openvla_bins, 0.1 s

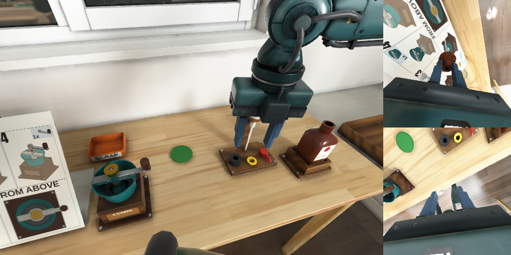R 121 24 352, -1 76 65, 100 3 -2, 48. L -468 88 277, -22 66 71, -42 60 -68, 23. Base. Head -8 41. Camera 499, 0 -76 -66

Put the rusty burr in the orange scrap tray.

128 128 128 128 128 128 111 128 128 128 128 128 128 0 129 120 128 128 128
